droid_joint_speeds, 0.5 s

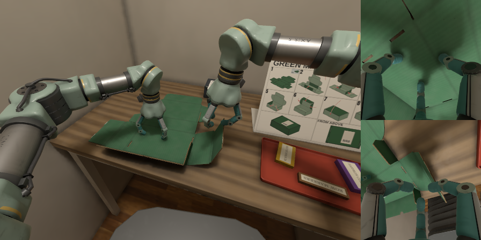R joints 113 20 -98 90 -99 102 13, 502 -43 935, 1 9 -100, -92 -40 -5, 32, tips 0 -24 133, 21 12 133, -21 12 133. L joints 94 32 -92 84 -122 110 7, 561 182 817, 0 0 -100, 99 -17 0, 81, tips 0 49 147, 42 -25 146, -42 -24 146. Torso joints 203. Base. Head 8 38. Camera 108 12 1251, 77 11 -62, 14 -99 0

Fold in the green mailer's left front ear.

[0.01, 0.02, 0.01, -0.01, 0.01, 0.01, -0.02, 0.78, 0.000, 0.000, 0.000, 0.000, 0.000, 0.000, 0.000, 0.000, 0.000, 0.00, 0.00, 0.00, 0.00, 0.00, 0.00, 0.00, 0.38, 0.000, 0.003, 0.000, 0.000, 0.000, 0.002, 0.000, 0.000, 0.000, 0.000, 0.000, 0.000, 0.000, 0.00, 0.00]
